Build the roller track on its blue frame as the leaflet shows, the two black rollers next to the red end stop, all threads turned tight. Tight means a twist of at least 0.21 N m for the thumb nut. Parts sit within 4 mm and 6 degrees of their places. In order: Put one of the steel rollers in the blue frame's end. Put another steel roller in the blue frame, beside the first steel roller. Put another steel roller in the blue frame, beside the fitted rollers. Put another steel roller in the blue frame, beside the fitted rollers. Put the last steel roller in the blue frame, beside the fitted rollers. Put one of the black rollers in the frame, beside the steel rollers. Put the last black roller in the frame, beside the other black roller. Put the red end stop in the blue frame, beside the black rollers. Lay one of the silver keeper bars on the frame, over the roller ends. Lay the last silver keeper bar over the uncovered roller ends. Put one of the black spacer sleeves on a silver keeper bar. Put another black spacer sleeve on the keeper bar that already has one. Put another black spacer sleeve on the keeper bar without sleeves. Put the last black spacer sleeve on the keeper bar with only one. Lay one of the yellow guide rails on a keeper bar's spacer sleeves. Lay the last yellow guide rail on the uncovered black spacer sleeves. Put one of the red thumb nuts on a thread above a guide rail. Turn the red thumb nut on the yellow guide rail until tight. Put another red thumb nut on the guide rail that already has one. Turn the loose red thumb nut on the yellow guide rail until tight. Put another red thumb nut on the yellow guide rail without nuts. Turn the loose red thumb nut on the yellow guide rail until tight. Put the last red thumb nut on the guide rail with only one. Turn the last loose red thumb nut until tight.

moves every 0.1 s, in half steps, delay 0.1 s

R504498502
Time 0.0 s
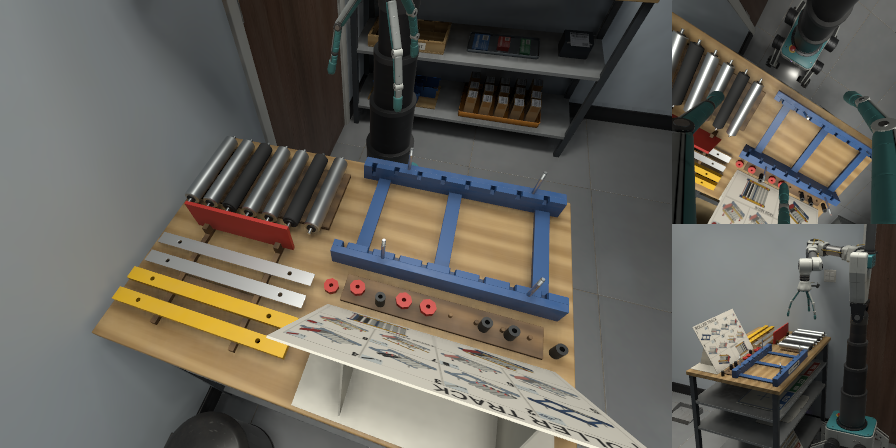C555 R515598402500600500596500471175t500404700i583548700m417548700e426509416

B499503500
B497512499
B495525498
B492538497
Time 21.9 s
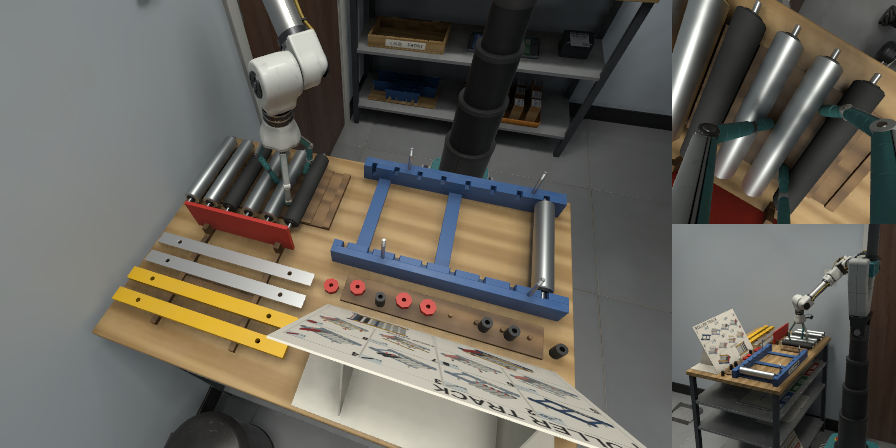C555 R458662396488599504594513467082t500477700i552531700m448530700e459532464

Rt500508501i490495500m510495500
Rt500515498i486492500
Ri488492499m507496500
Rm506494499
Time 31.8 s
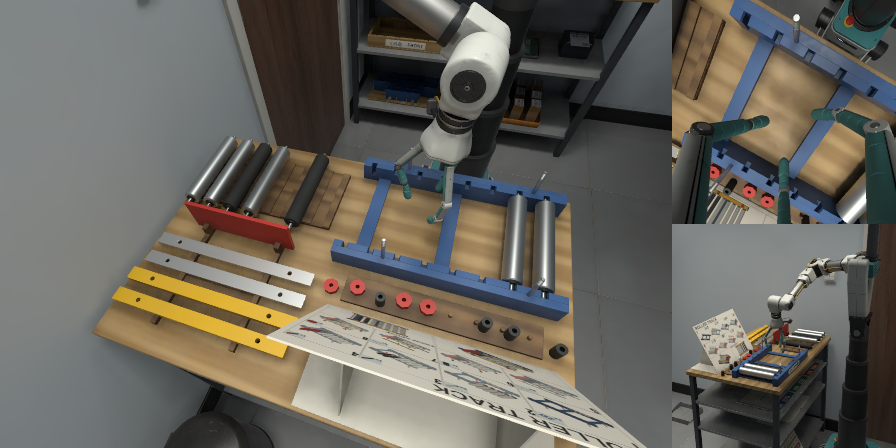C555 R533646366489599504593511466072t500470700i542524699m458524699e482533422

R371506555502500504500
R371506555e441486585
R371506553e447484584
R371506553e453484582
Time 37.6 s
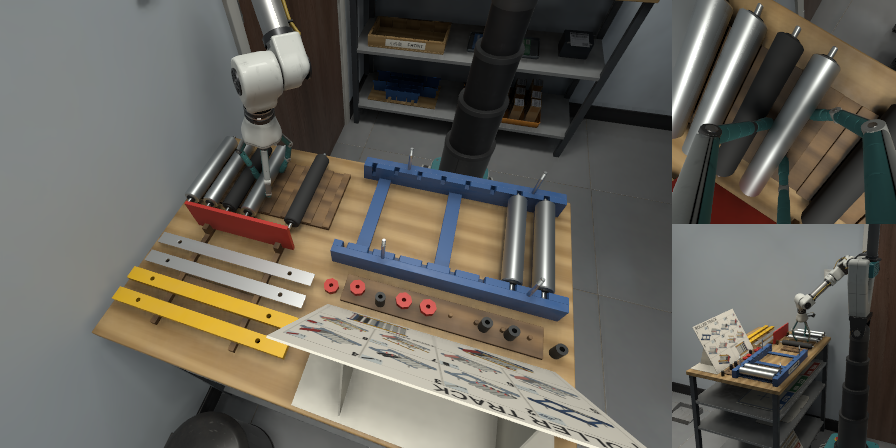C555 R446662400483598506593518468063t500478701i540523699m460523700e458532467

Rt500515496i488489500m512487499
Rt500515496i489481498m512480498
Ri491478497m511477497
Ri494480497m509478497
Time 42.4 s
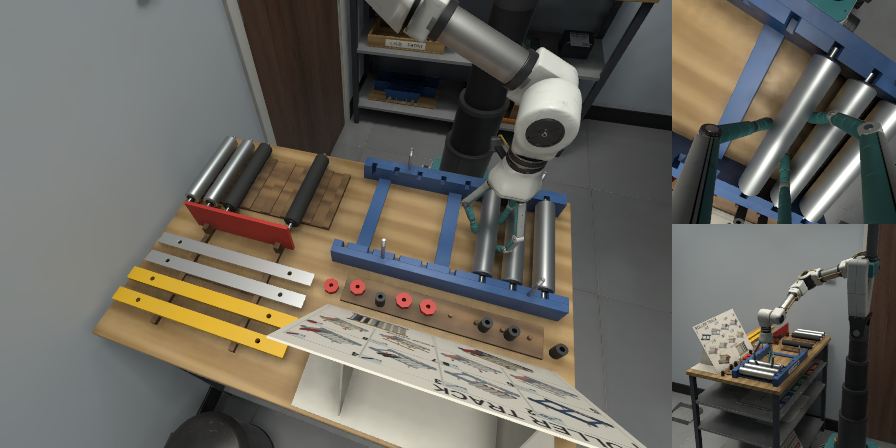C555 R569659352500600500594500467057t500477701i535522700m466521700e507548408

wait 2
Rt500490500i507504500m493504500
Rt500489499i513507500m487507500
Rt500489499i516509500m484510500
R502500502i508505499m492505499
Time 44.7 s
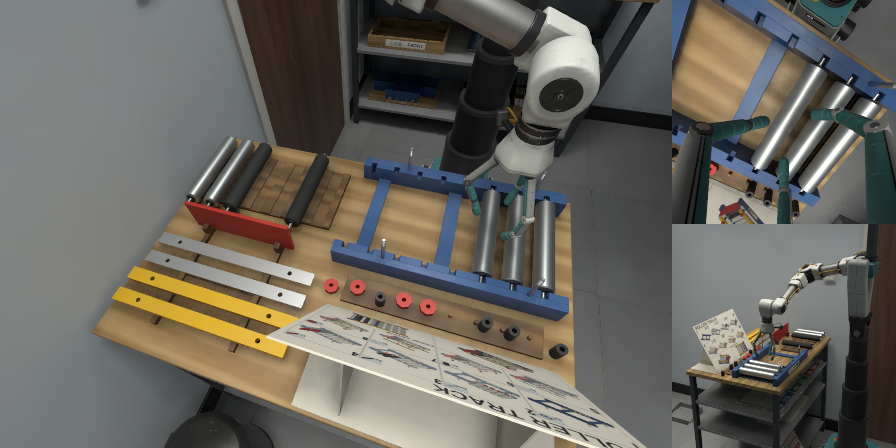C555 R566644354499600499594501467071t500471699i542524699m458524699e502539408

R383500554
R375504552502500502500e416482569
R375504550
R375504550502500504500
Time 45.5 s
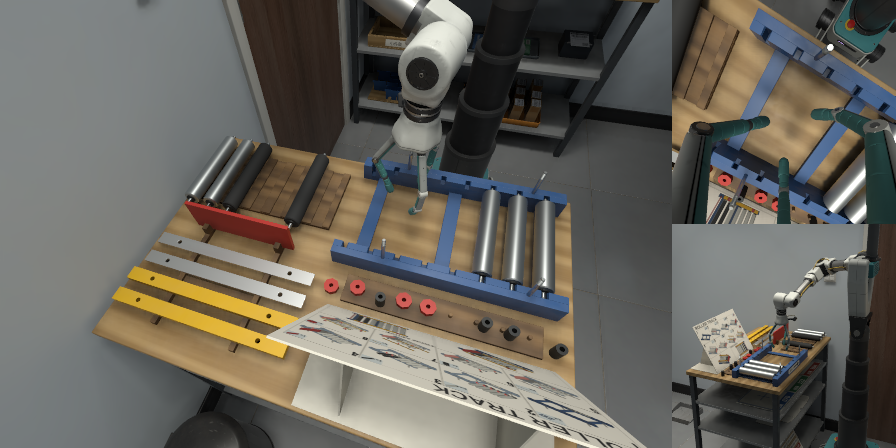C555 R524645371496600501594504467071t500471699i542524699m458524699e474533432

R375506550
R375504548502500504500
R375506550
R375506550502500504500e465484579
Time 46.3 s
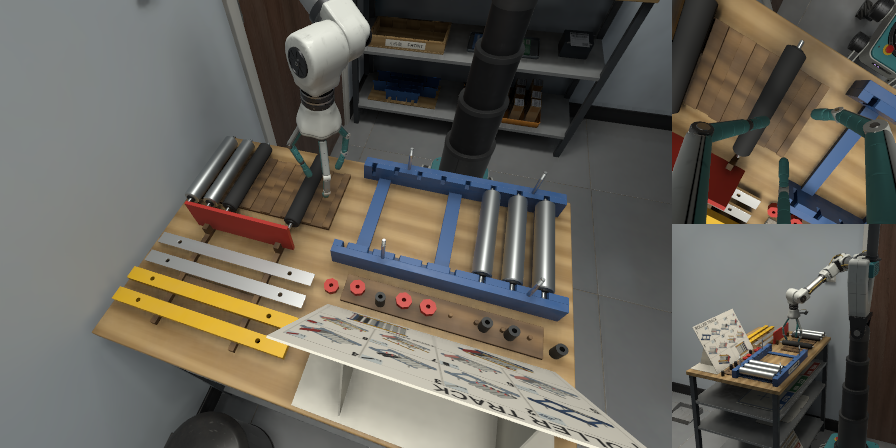C555 R479648387493600502594508467071t500471699i542524699m458524699e460528459

R375504550e485490557
R375504550
R375506550500500504500
R375504548500500504500
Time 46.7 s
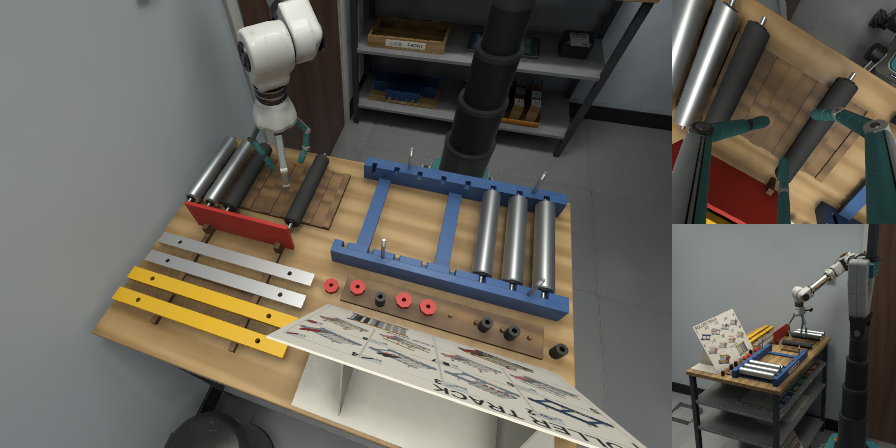C555 R457650395492600503594509468071t500471699i542524699m458524699e457526469

R375504548502500504500
R375504548502500504500
R380504546502500504500e499498512
R398504541
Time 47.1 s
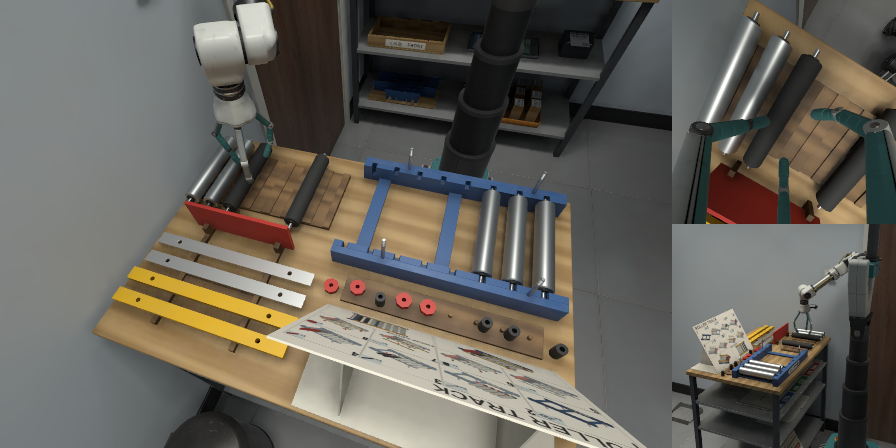C555 R435651403490599503594510468071t500471699i542524699m458524699e456526476

R421500533
R456498520
R481496508
R500498502500500502500
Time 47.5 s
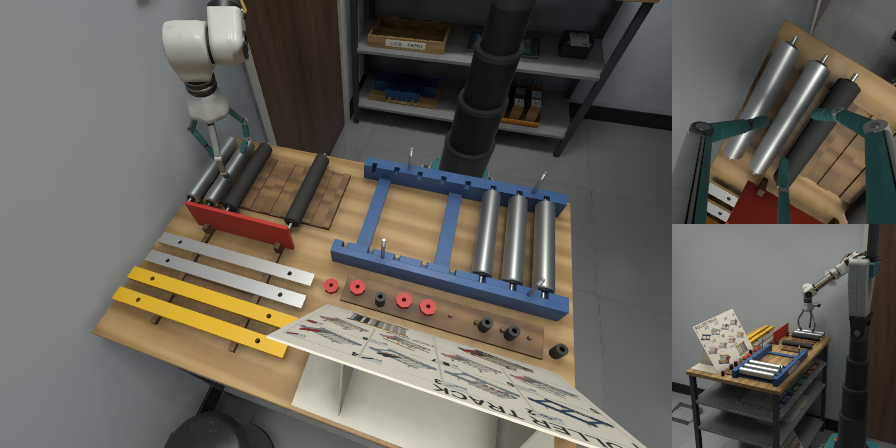C555 R421652408489599504594511468071t500471699i542524699m458524699e456526477

hold
R504498502
Rt500505500i510506500m490506500
hold
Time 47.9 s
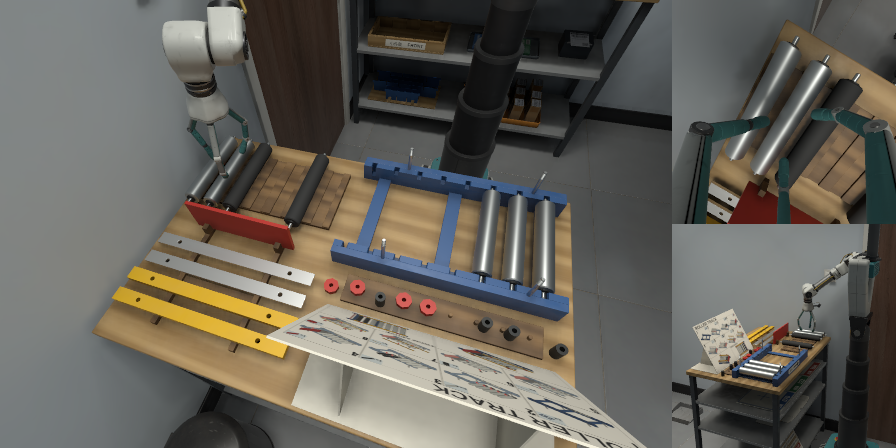C555 R421652408489599504594512468072t500471699i542524699m457524699e456526477

hold
hold
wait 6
R502514502
R502532502
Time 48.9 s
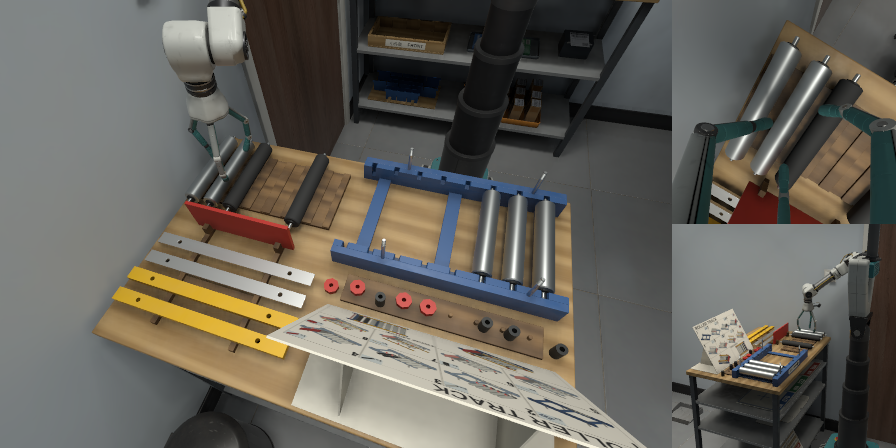C555 R421652408489599504594512468083t500476699i552530699m448530699e456526477

R500544504502502500500
R500544502
R500536504
R502526502
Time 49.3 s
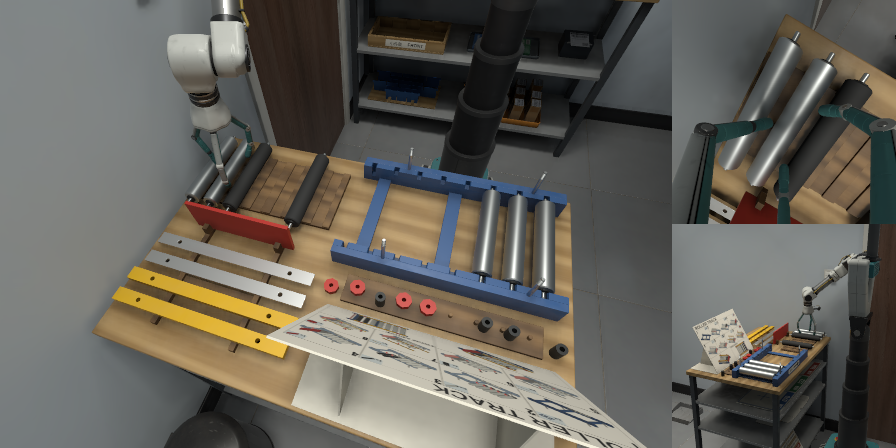C555 R421658409489599505594512467083t500476699i552530699m448530699e456529474

R500514504i501501500
hold
Rt500497501
Rt500495501i501502500
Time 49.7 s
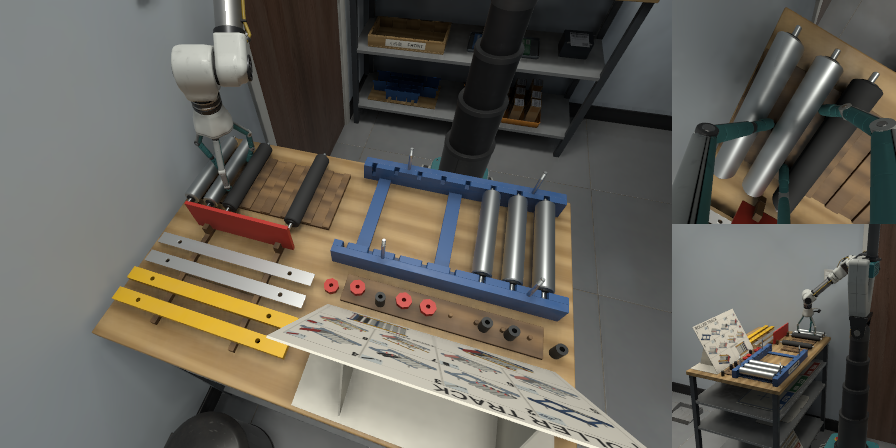C555 R420662409489599505594512467082t500478699i552529699m448530699e457531472

Rt500493502i501503500
Rt500507502i490496500m511494500
Rt500512499i484493500m510494500
hold
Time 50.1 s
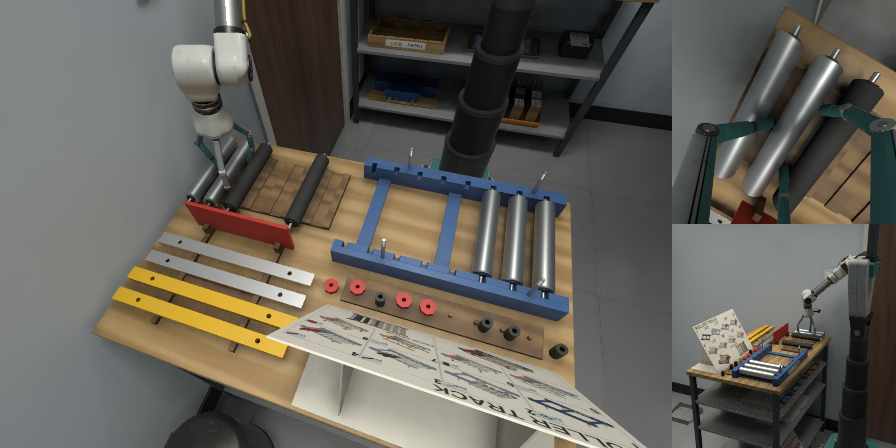C555 R420662409489599505594512467079t500478700i550530699m450529699e457531472

Rt500508498i495495500m508493500
Ri501495500m510489500
Ri502495501m512485500
Ri502496500m511483499
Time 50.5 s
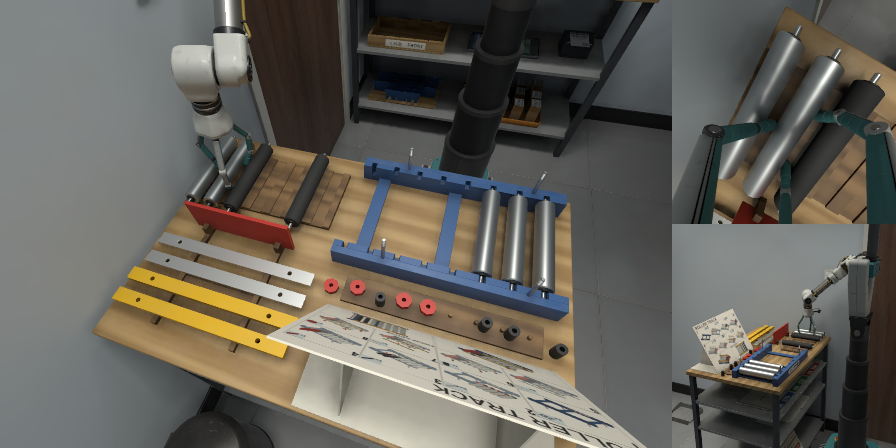C555 R420662409489599504594512467067t500482701i541528700m457528700e457531472

Ri502497500m509481498
Ri502497500m507480497
hold
hold
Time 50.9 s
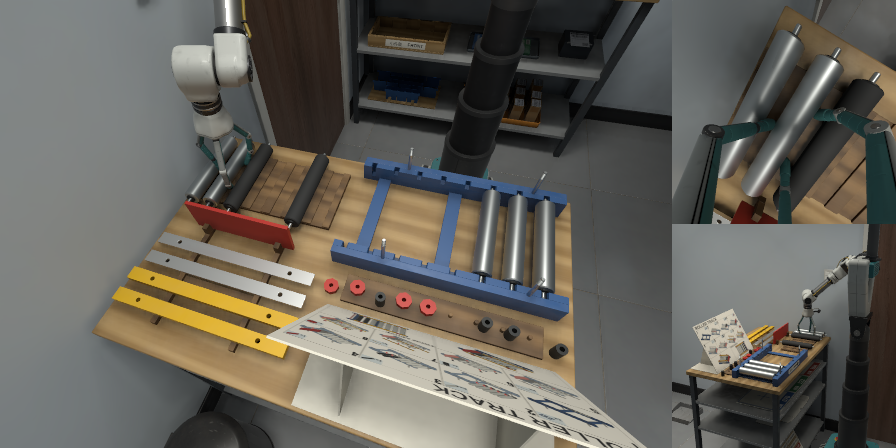C555 R420662408489599504594512467066t500480701i543527700m459525700e457531472

Rt500520494i489491499m507495500
Ri484487498m511493499
Ri484486498m515489499
Ri486481497m514483498
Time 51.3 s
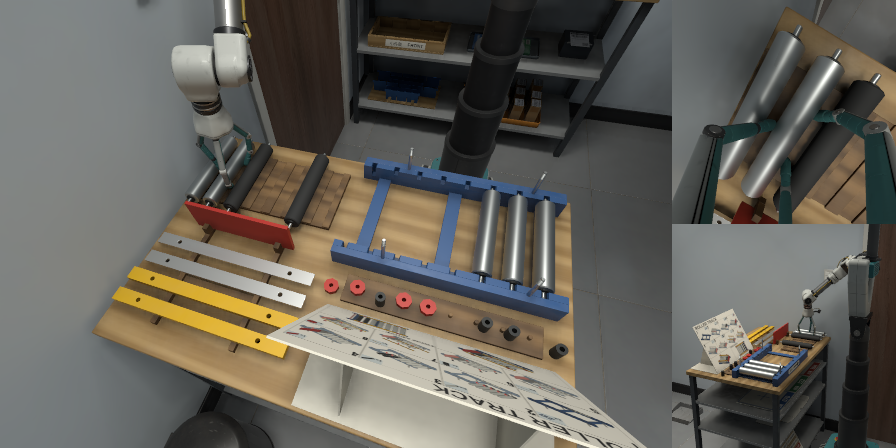C555 R420663409489599505594512467063t500482701i539527700m461527700e457532472

R504494500i489477497m512478497
Rt500518494m510478497
Ri490478497m509478497
hold
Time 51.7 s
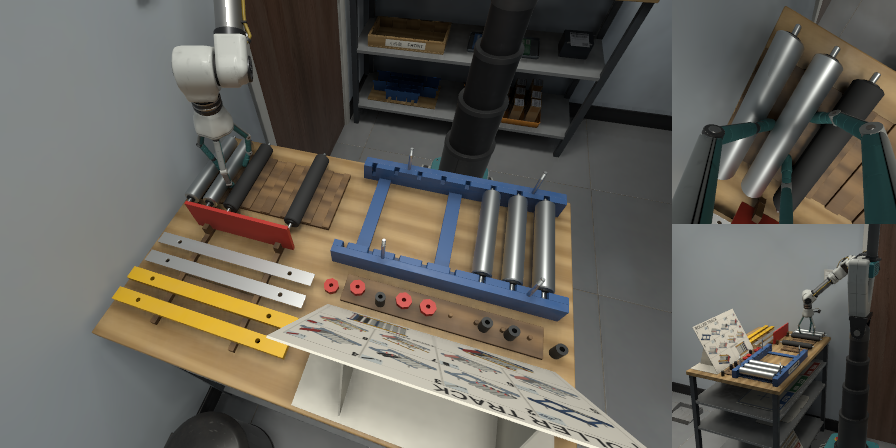C555 R420663409489599505594512467058t500480701i536523700m465524700e457532472

hold
R502476502
R504454500
R521426494
R547414486e492462527
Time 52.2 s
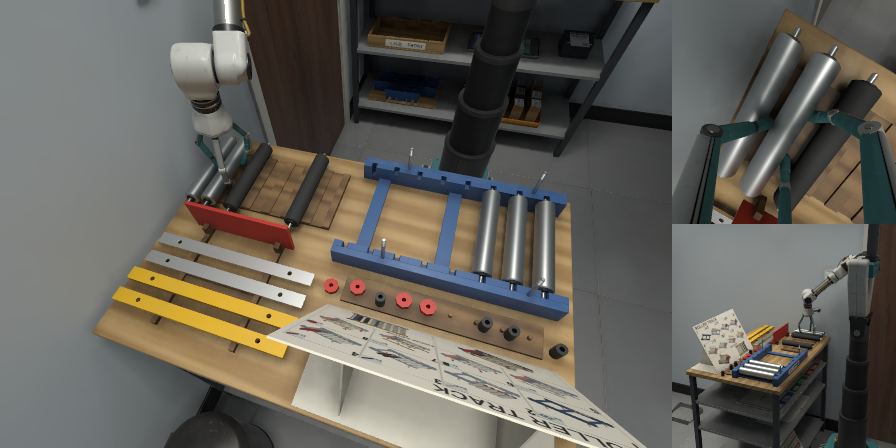C555 R420660409489599505594512467057t500477701i536521700m465522700e457530473

R581422471498500500500
R608444461
R626464455
R630472453500500498500
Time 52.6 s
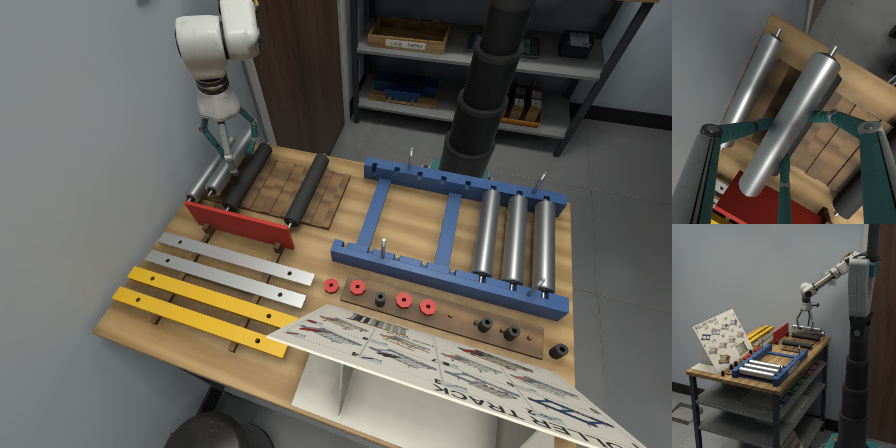C555 R431648404488599504594512467057t500477702i536521700m465521700e455525478

R633474451e505498464
R631474451e506496454
R631474451e509498447
R630474453500500498500e511502445
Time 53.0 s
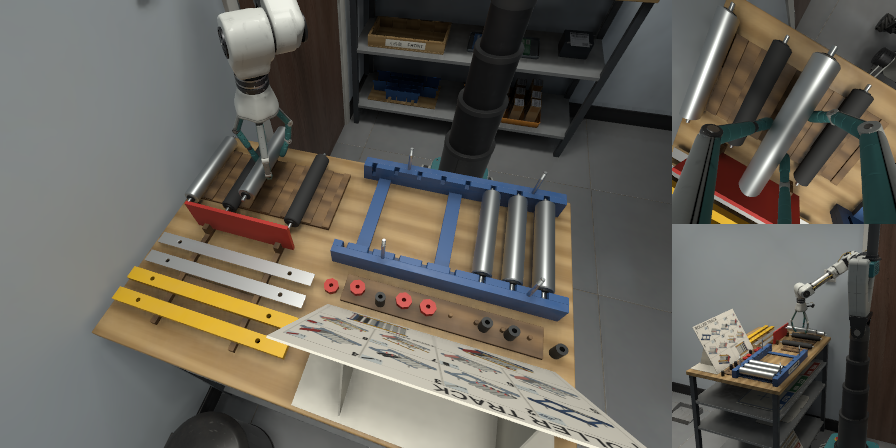C555 R453644396489599504594512467057t500477702i536521700m465521700e456524473

R630472453e513502441
R630472453e515500437
R630474453498500498500e518500435
R630472453e522504432
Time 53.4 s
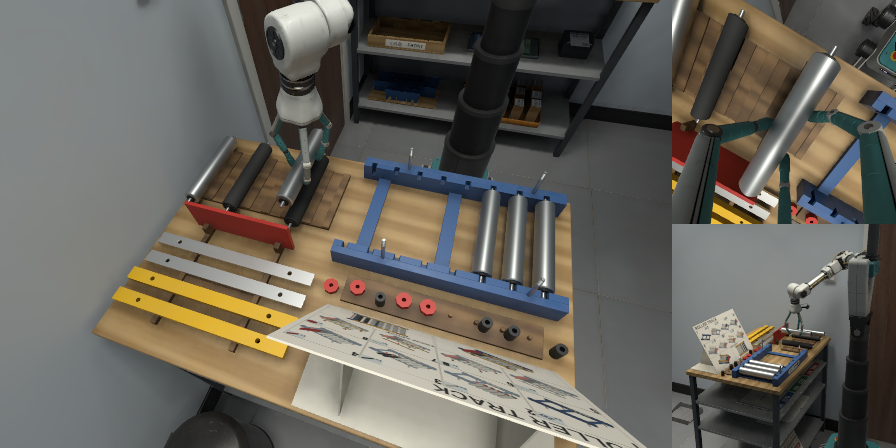C555 R475640388489599504594511467057t500477702i536521700m465521700e458524462

R630474453e526500426
R630474453500498498500
R633478451
R631480451500500496500
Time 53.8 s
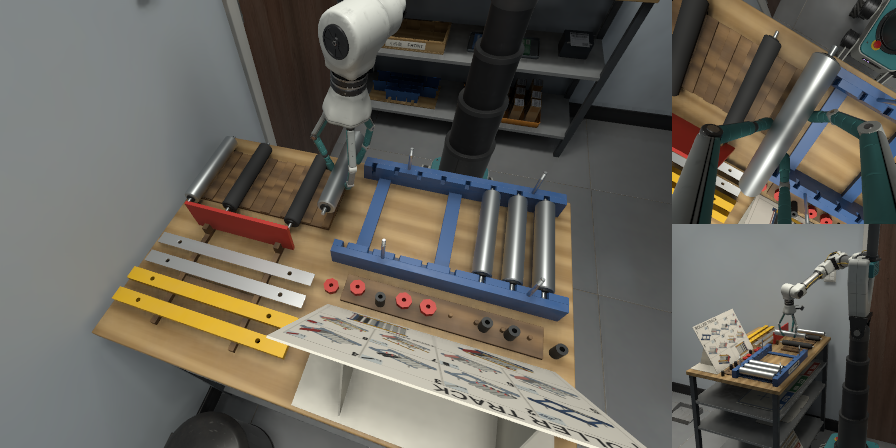C555 R497637380490599503594510467057t500477702i536521700m465521700e463525449

R631486451e552510412
R631488449e555508414
R631490449e566510409
R631494449498500498500e570512414
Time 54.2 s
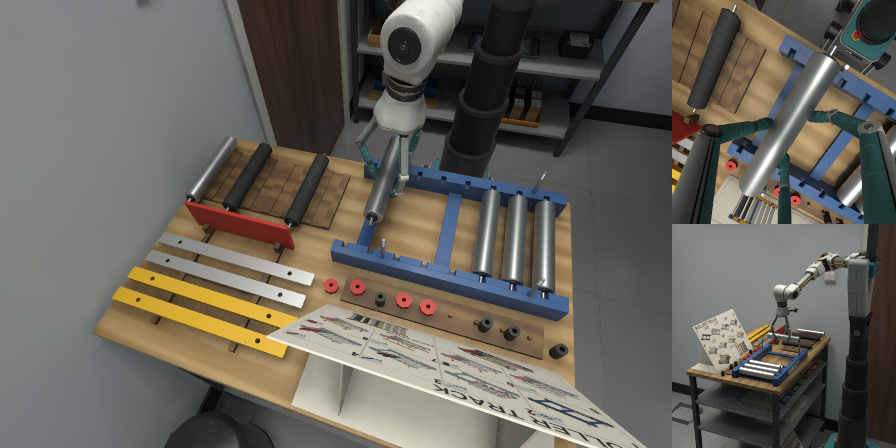C555 R520635371492600503594509467057t500477702i536521700m465521700e472526433

R631496449
R627506451
R614532458
R595558464498500498500
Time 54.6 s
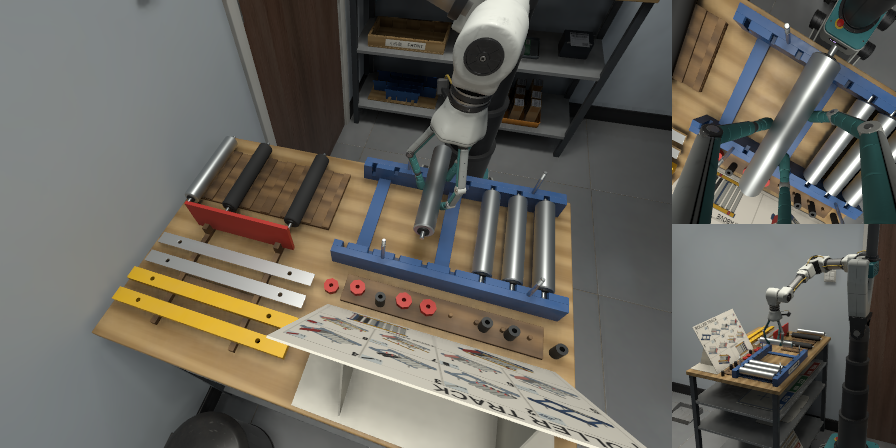C555 R542635362493600503594508467057t500477702i536521700m465521700e485529418

R562574477
R531568489
R508544499
R502520502
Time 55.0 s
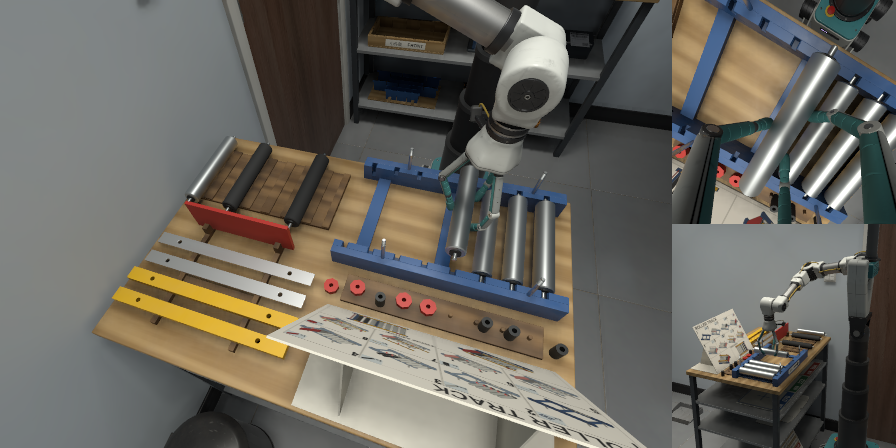C555 R555646357493600503594507467057t500477702i536521700m465521700e496538411

hold
hold
hold
R508514499
R510532497e519516492
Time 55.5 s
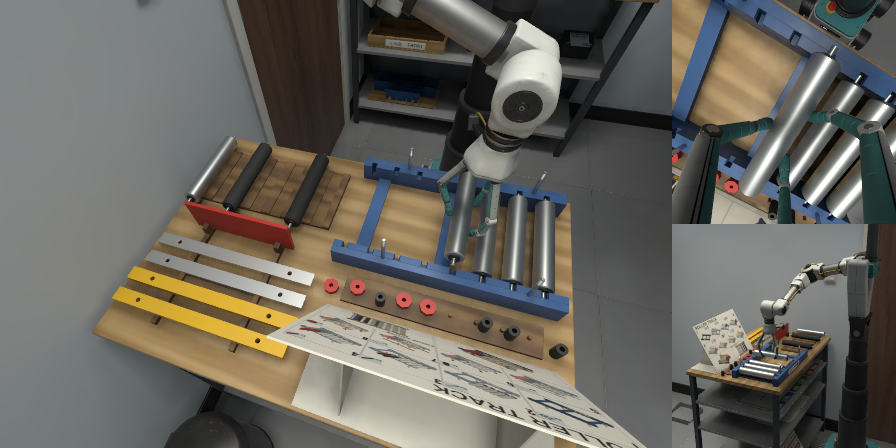C555 R555649357494600502594507467057t500477702i536521700m465521700e497539411

R512544499
R508540499
R504532500
R502524502
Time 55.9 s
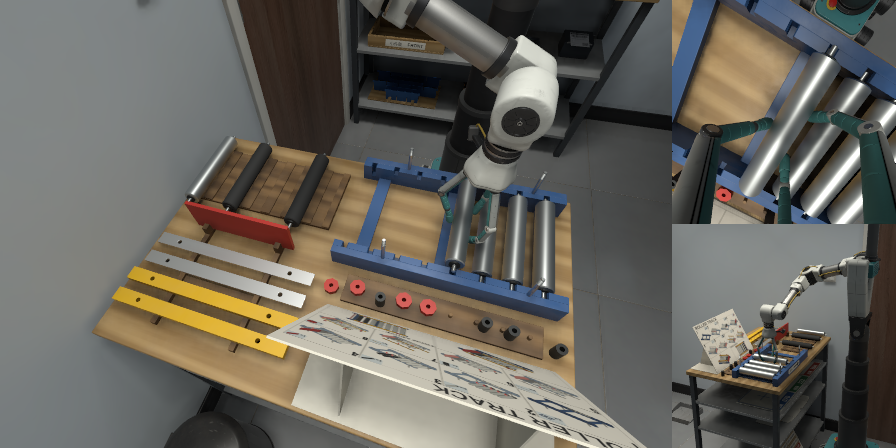C555 R556656356493600503594507467057t500477702i536521700m465521700e500543410

R502512500
hold
hold
hold
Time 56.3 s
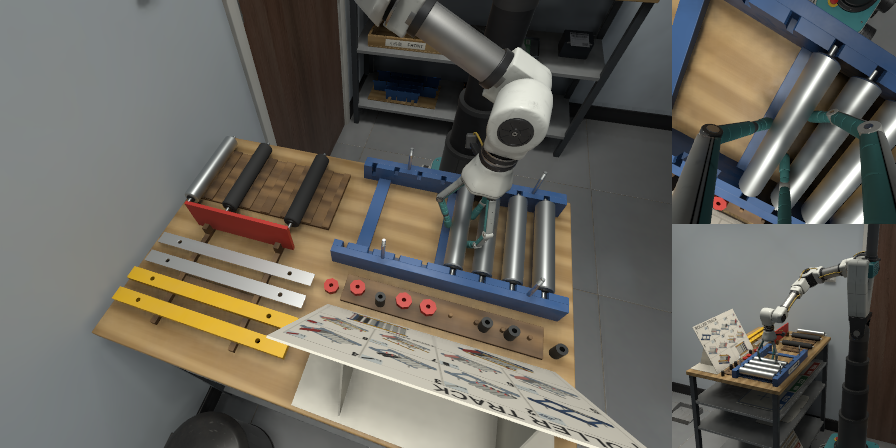C555 R556660356494600502594507467057t500477702i536521700m465521700e501545410

hold
hold
R502498502
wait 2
Rt500489499i510506500m490506500
Rt500490499i515509500m485509500
Rt500490499i517510500m483510500
R502500502t500493499i506504499m494504499
R504498502t500498500i496499499m505498499
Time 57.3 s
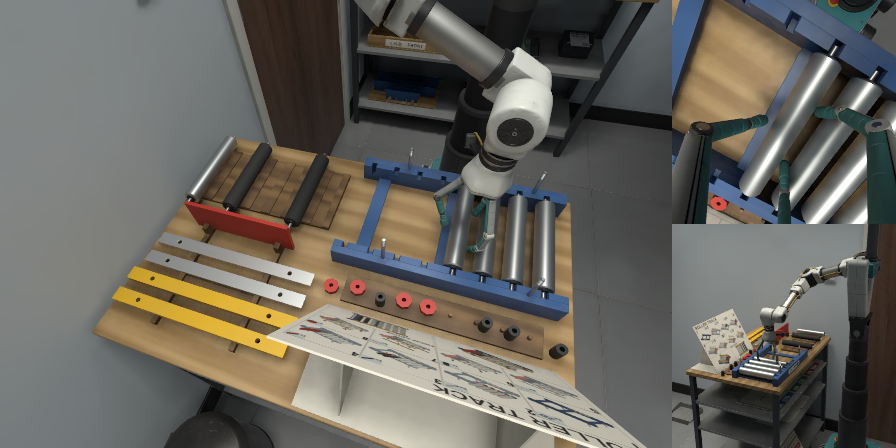C555 R556660356494600502594507467084t500467700i549528700m452528700e501545410

Rt500501501i488495499m513494499
Rt500503501m513494500
R502500502t500503500m508496500
Rt500503499
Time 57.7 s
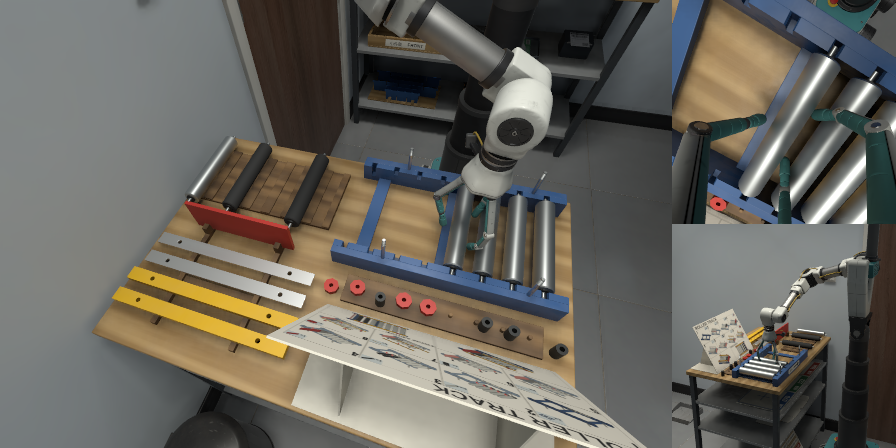C555 R556660356494600502594507467071t500466701i540524699m462524699e501545410

hold
hold
R502478500
R504454500
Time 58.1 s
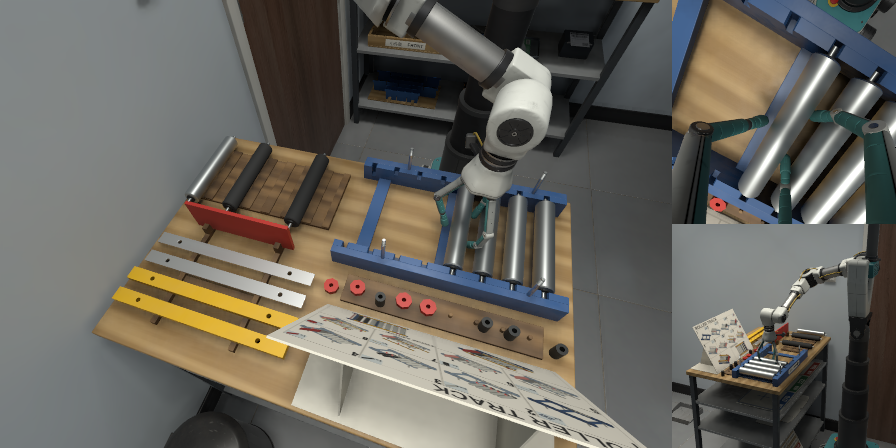C555 R556660356494600502594507467066t500469700i539523699m464523699e501545410

R506420499500500502500
R504402504e480440494
R476418522502500504500t500501500e461446513
R438452545e439458535
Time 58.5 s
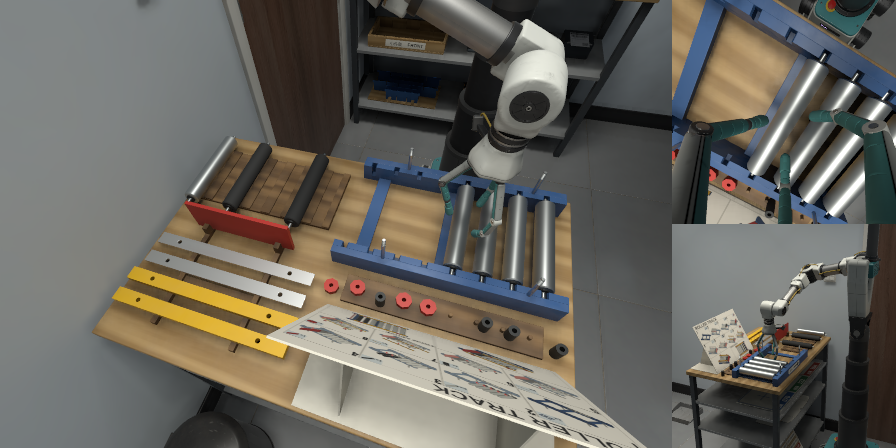C555 R556647356493600502594507467065t500469700i539523699m465522699e498539410

R403484556504500504500t500501500
R385498556502500504500t500501500
R377502552502500504500
R377506550502500504500
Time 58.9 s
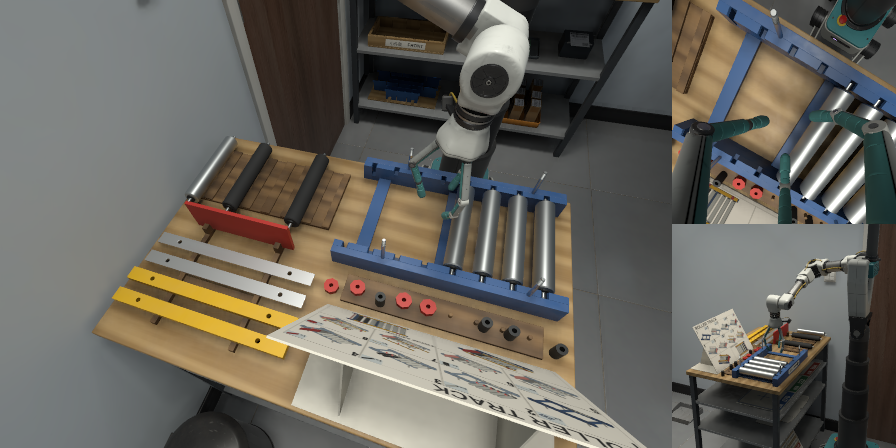C555 R539644365491600503594510467065t500471700i539523699m465522699e487533418

R375506548502500504500e433484575
R377506548502500504500e437480577
R375504550502500504500
R375504550502500504500
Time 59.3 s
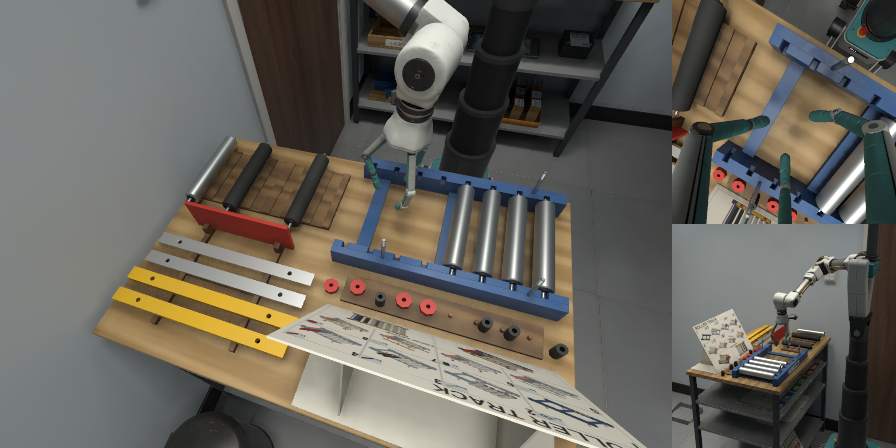C555 R517645373489599504594512467064t500471700i539523699m465522699e474531431

R375504550502500504500
R375506550502500504500
R375506548502500504500e464488573
R375504548502500504500e468482570
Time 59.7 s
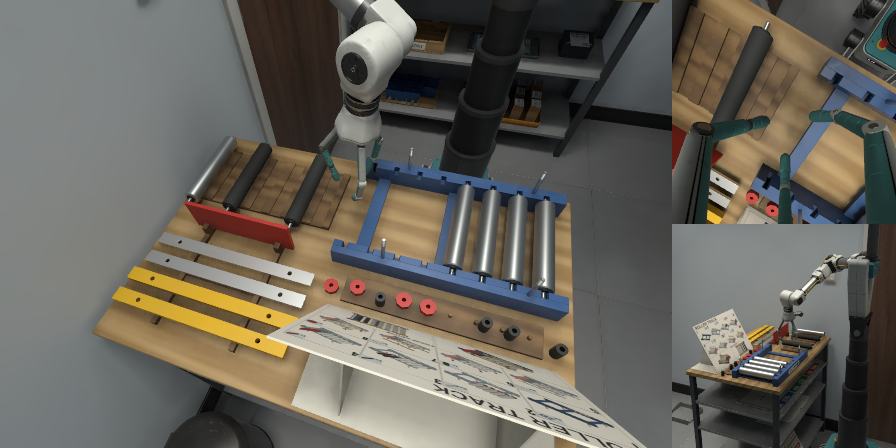C555 R495646381487599505593514467064t500471700i539523699m465522699e465529445

R375504548501500506500e472488570
R377504550e474492572
R375504550502500504500e478494568
R375504550502500504500e483494563
